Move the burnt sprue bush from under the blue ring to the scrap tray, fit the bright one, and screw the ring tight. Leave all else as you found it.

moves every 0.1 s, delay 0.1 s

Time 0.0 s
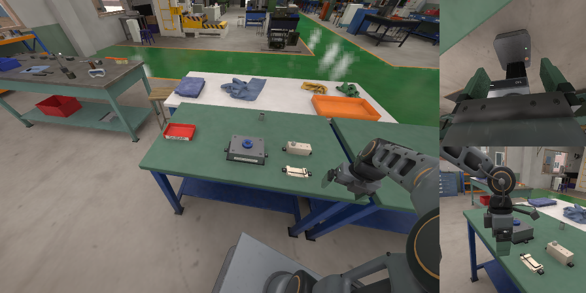C547 R606627309501600500588499453094e560543248

hold
B500500504
B500500514
B500500528
R499500500 B500500543
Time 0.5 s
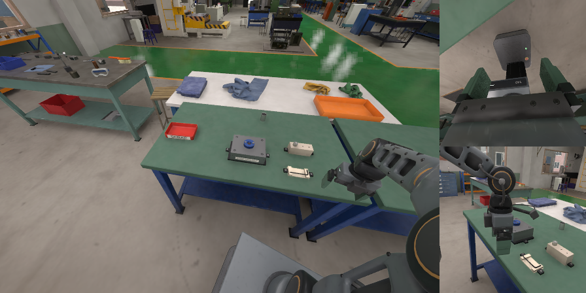C547 R606627309501600500588499453094e560543248

B500500554
R499500501 B500500563
B500500569
B500500574
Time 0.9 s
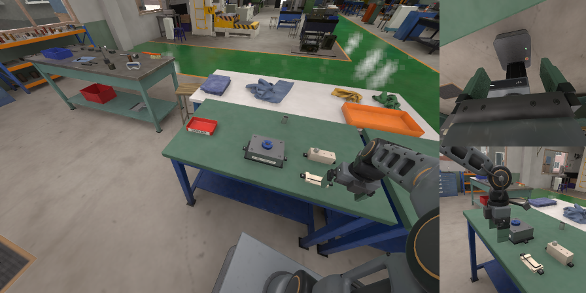C547 R606627309501600500588499453094e561543248

B500500577
B500500576
B500500572
B500500565
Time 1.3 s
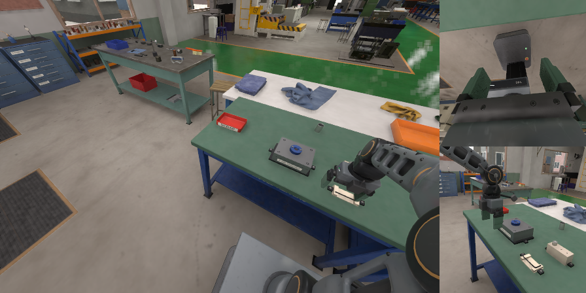C547 R606627309501600500588499453094e560543248

B500500556
B500500545
B500500532
R501500499 B500500519
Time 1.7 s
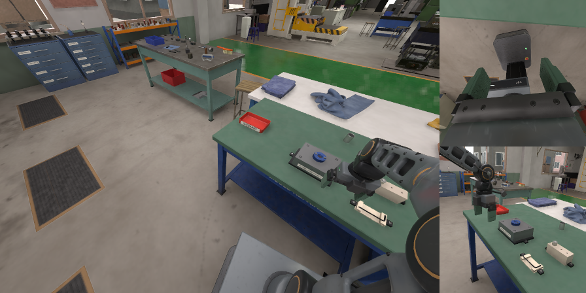C547 R606627309501600500588499453094e560543248

B502500508
B511500506
B525500513
B540501524
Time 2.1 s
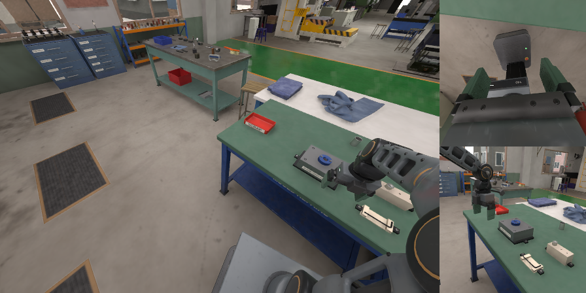C547 R606627309501600500588499453094e560543248

B551501532
B557502535
R500500501 B560502535
B558502534
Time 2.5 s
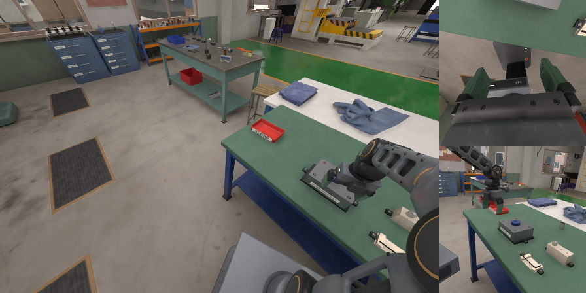C547 R606627309501600500588499453094e560543248

B552501529
B541501524
B529501517
B514500509
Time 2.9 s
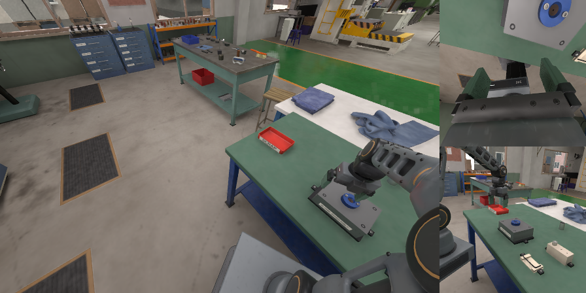C547 R606627309501600500588499453094e559543247

hold
R500499497
hold
hold
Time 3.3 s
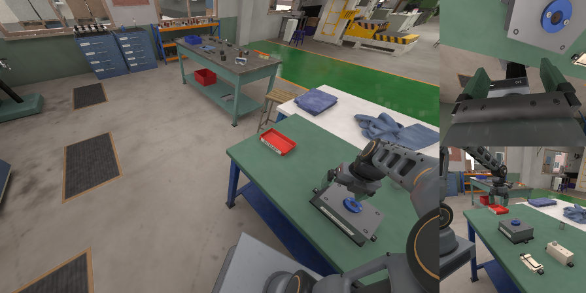C547 R606627309501600500588499453094e560543248

hold
R504502499500506500468
R510506499500512500500
R518511498500521500500
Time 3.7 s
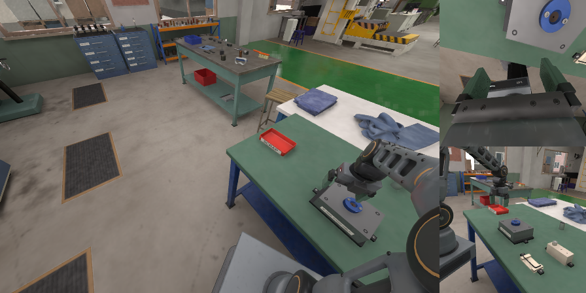C547 R608628309501600500585499448094e560543249

R524514498500530500500
R528517498500535500500
R530518497500537500500
R530518497500537500500
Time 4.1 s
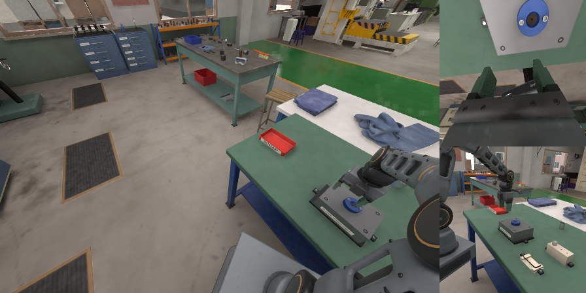C547 R618634308500600500555500416066e566545253

R530518497500537500500
R529517497500536500500
R526516497500533500500
R520512498500526499500
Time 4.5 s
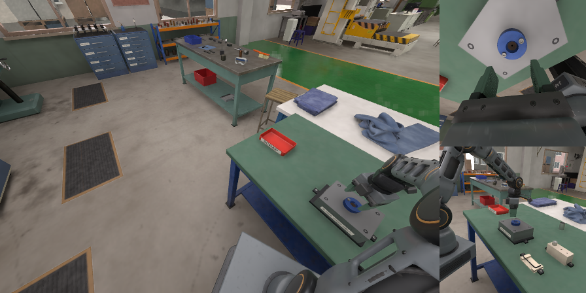C547 R631642307500600500504500400062e576549258

R513508499500517499500
R506503500500508500500
hold
hold
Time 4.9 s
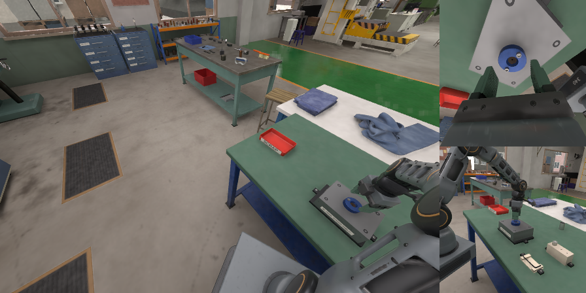C547 R635645307500600500482500402062e580552261

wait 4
R501501498500500500460
R503502496500500500460
R504504493500500500460
R505506491500499500500
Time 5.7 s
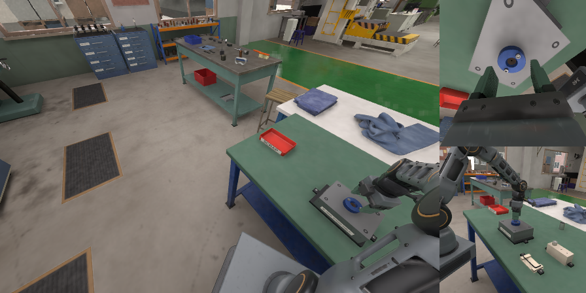C547 R636645306500600500482500402062e581552260

R505508492
R504509494500500500460
R502510496
R501510498
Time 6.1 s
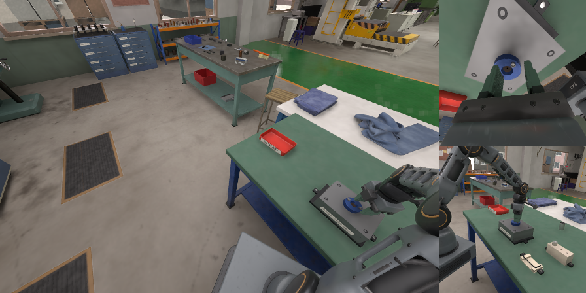C547 R638648303500600500483500402037e582553260

R500508500
R500505501
R500502500
R500501500
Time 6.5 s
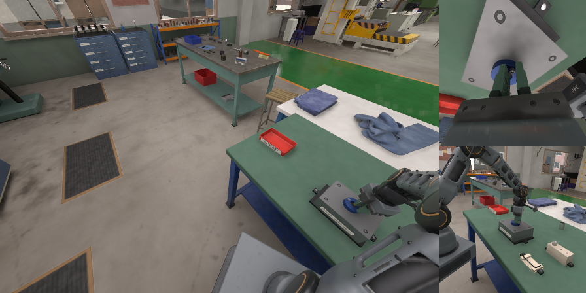C547 R638652302500600500483500402015e584554261

hold
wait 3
R500500500500500500485
hold
hold
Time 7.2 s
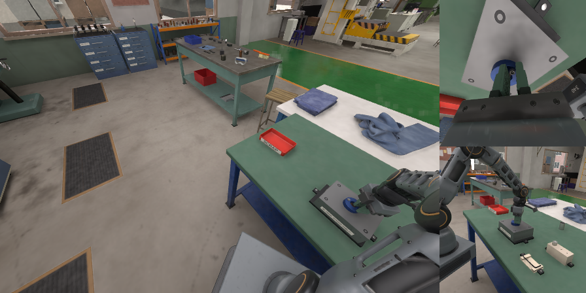C547 R638652302500600500483500402015e584554261

hold
hold
hold
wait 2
R500500499500478500500
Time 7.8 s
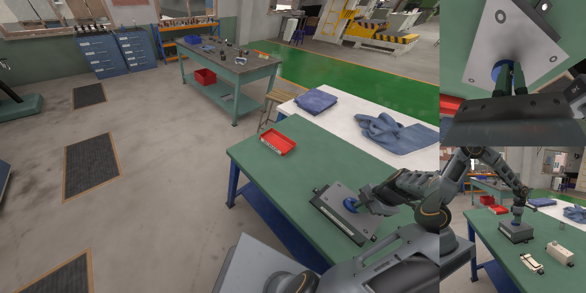C547 R638652302500600500483500402009e584554261

R500499499500456500500
R499499499500447500500
R499499499500450499500
R499500499500468500500
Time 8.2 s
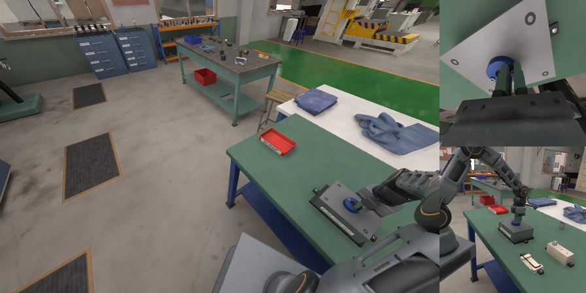C547 R638652302500600500541500409009e584554261

R499500500500488500500
hold
hold
R499500499500500500510
R499500499500500500506
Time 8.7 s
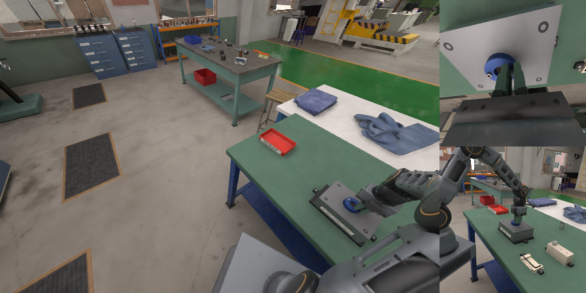C547 R638652302500600500557500418009e584554261

hold
R500499500
hold
hold
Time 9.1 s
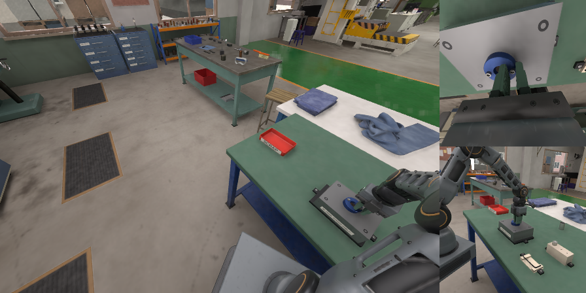C547 R638652302500600500557500418015e584554261

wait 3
R498500503
R497500507
R503500510
R510500511
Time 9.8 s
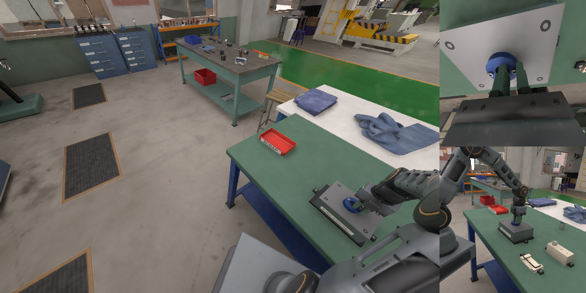C547 R637652303500600500557500418016e583554262

R513500504
R511500494
R500500488
R491500486
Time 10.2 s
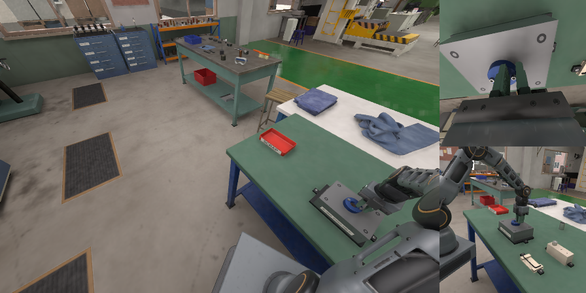C547 R642652304500600500557500418016e586555262

R486500484
R485500485
R487500495
R490500505
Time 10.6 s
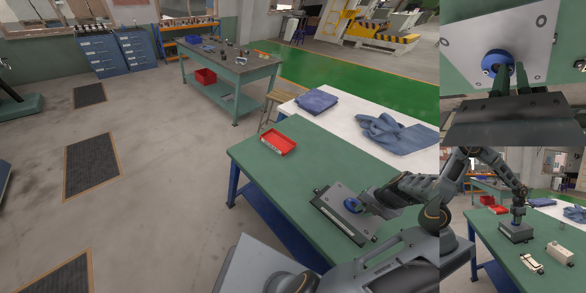C547 R637652299500600501557501418016e582552259

R500500512
R510501513
R515501516
R515501514
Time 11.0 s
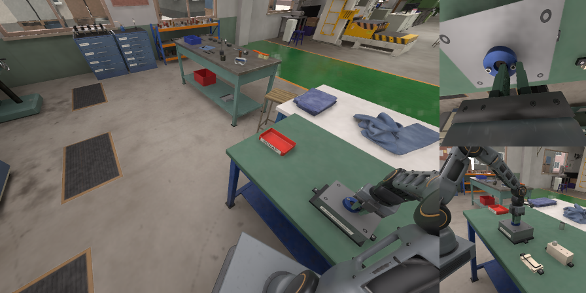C547 R635652302500600500557500418016e583553261

R513501505
R510501494
R500501487
R490499486
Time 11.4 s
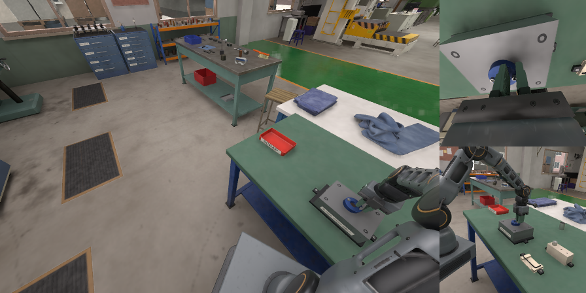C547 R641652304500600499557499418015e586555262

R486499484
R486499486
R488499495
R490500505
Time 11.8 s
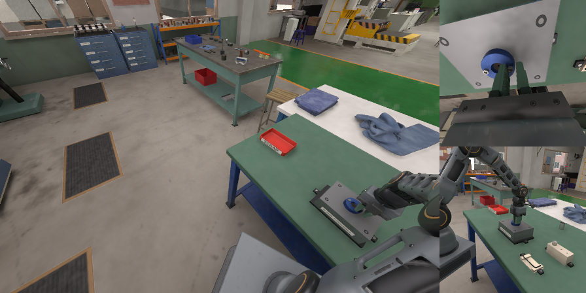C547 R637652300500600501557501418016e582552259

R500500512
R509500514
R515500516
R515501514
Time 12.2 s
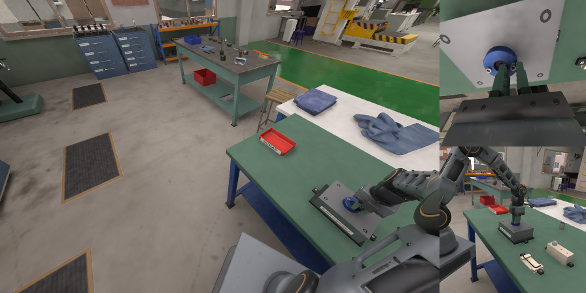C547 R636651303500600499557499418016e583553261

R512501504
R509500493
R501500487
R491499487
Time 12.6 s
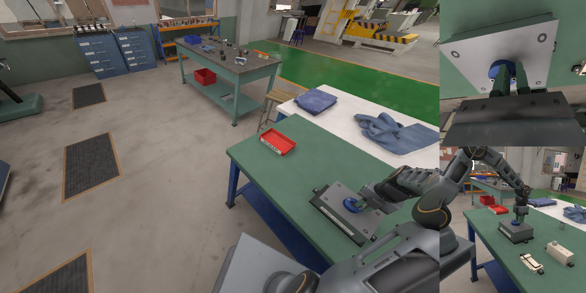C547 R641652304500600499557499418015e586555262

R487499485
R487499486
R488499496
R492499507
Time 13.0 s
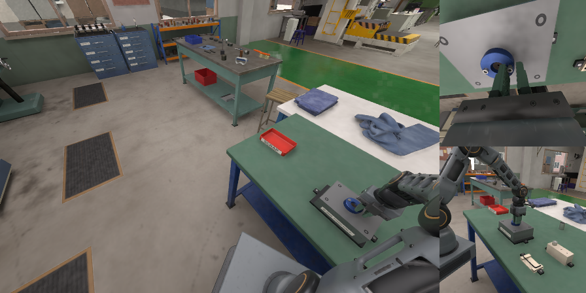C547 R636651299500600500557500418016e582552259

R500500513
R509501513
R513501515
R514501513
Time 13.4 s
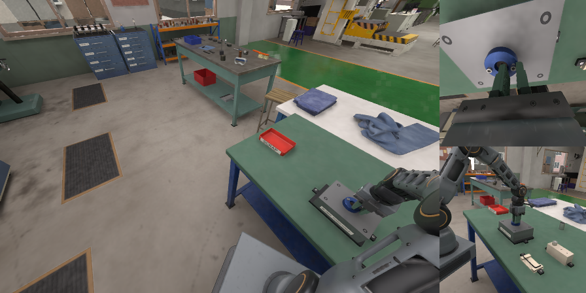C547 R636651302500600500557500418016e583553261

R512500504
R509500493
R500500487
R491500488
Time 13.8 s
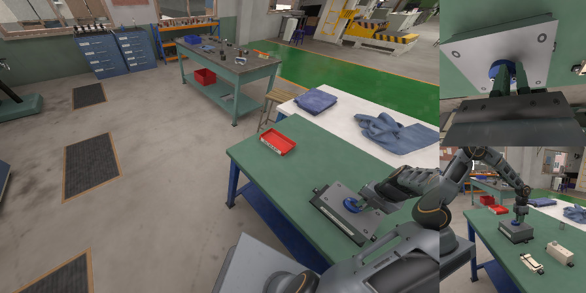C547 R642651304500600500557500418015e586555262

R491499493
R495499500
R498500502
hold
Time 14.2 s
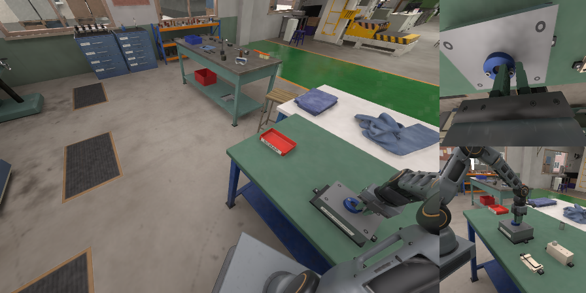C547 R639651302500600500557500418015e584553260

hold
R500500501
hold
hold
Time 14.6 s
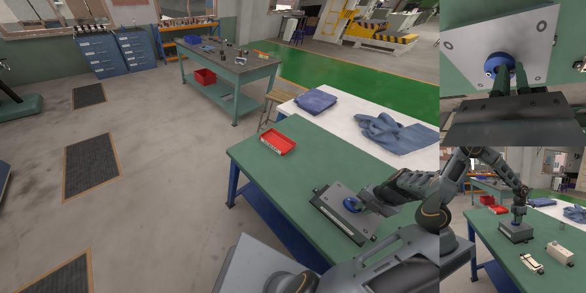C547 R638651302500600500557500418015e583553261

R500500500500500500485
hold
hold
hold
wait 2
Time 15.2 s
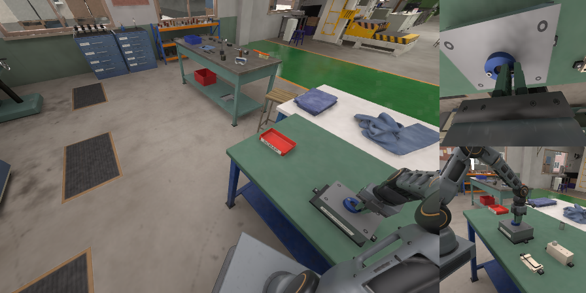C547 R638651302500600500557500418009e583553261

hold
hold
R500498500
R500496500
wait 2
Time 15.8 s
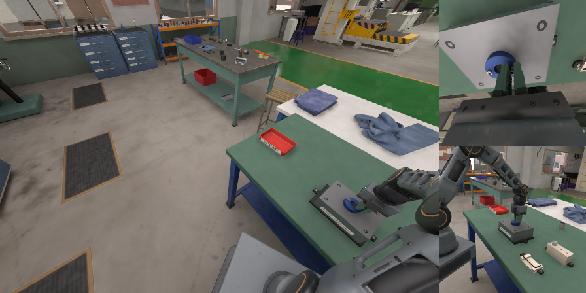C547 R638650302500600500557500418009e583553260

hold
R500495500
R500490500
R500482500
R502477499
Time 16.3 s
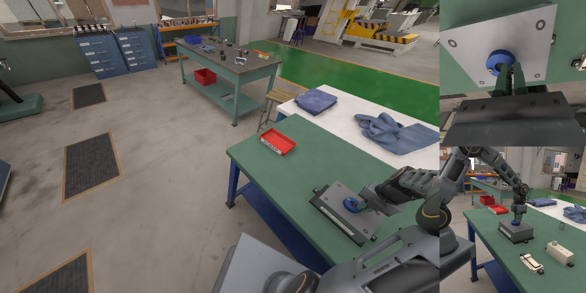C547 R638648302500600500557500418009e582553260

R509478493
R517484485
R527493476
R534500469
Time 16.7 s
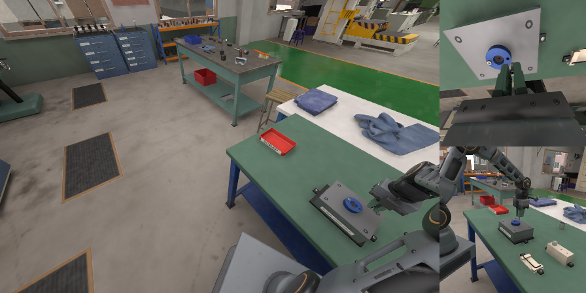C547 R642640299500600500557500418009e581551257

R538504466
R539505465
R540505465
R540505465
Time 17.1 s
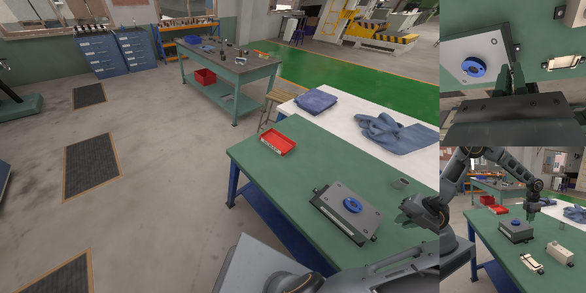C547 R657640285500600500557500418009e589554253

R540505465
R540505465
R540505465
R539505465
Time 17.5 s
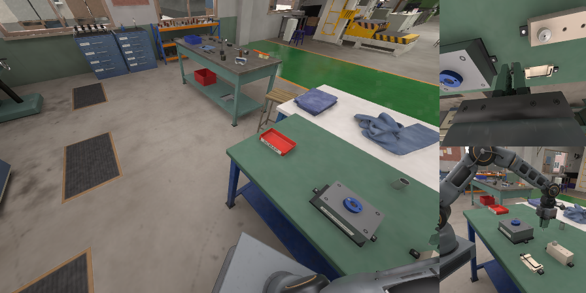C547 R674642270500600500557500418009e600561249

R536506467
R532508469
R525511473
R519513477
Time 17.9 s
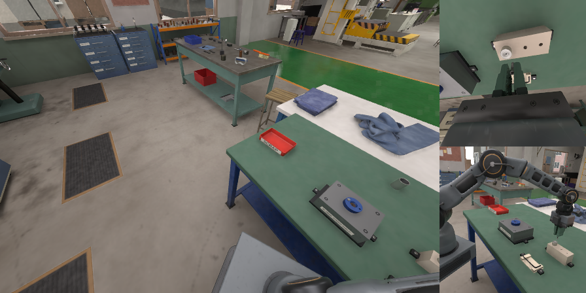C547 R688644258500600500557500418009e611571244

R516514480
R513513482
R509510486
R505506492
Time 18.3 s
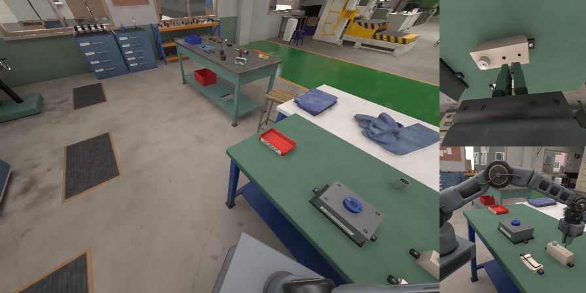C547 R697651247500600500557500418009e617578241

R503503497
R501501499
hold
hold
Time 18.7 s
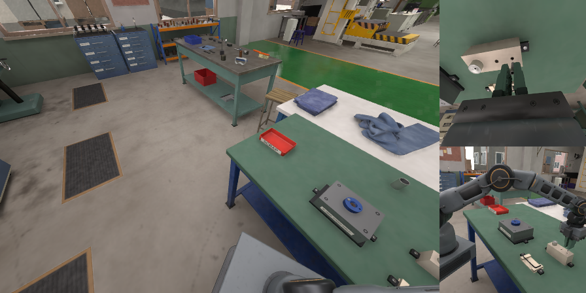C547 R699652245500600500557500418009e618580240

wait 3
R500501500
R501503500
R501505501
R501506501
R500505501
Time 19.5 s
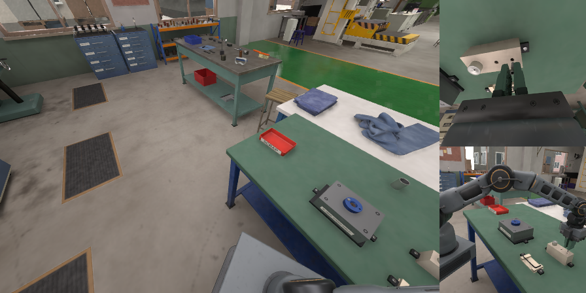C547 R699653245500600500557500418009e618581240

R500505500
R500505500
R500506500
R500505500
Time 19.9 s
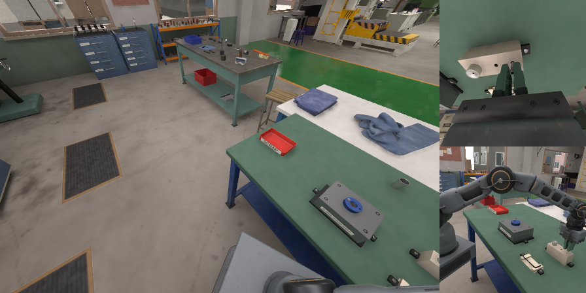C547 R699656245500600500557500418009e619582240

R500505500
R500506500
R500506500
R500504500
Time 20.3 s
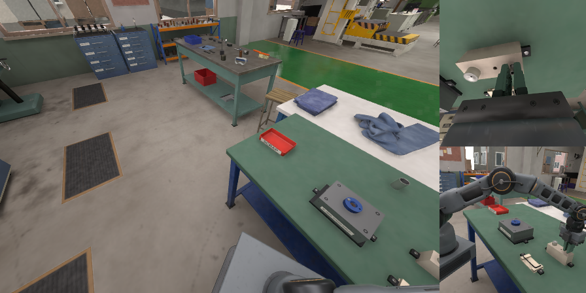C547 R699658245500600500557500418009e619583240

hold
hold
R500502500500500500510
R500502500500500500507
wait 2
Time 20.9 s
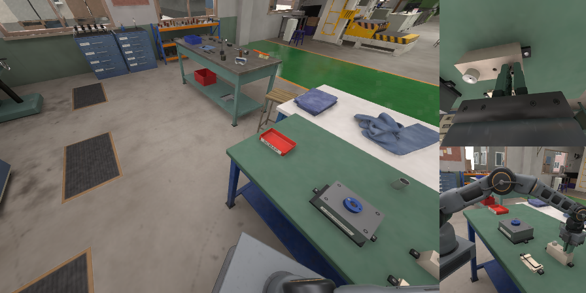C547 R699659245500600500557500418009e620583240

hold
hold
hold
hold
R500495500
